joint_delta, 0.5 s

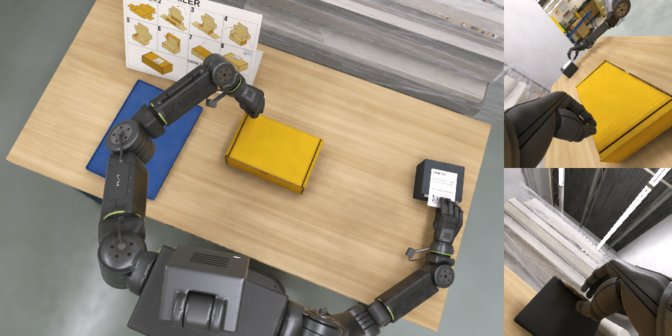R joints 7 24 31 64 127 -50 -109, 550 -484 878, 89 15 -44, 43 7 90, 13, tips 13 25 104, 18 52 105, 4 50 105, -11 47 102, -23 52 92. L joints 66 31 -62 68 97 -76 -61, 583 123 936, 0 0 -100, -1 100 0, 0, tips 13 -38 104, 18 -46 106, 3 -41 105, -11 -42 102, -23 -43 92. Torso joints 740. Base. Camera 95 -60 2165, 26 9 -96, 37 -93 1

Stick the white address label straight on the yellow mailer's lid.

R501500500499500499500487t500508500i500491500m500494500r500495500l500492500 L500500500499500500500500t500497499i499503499m500501499r500500500l500499500 B500500500
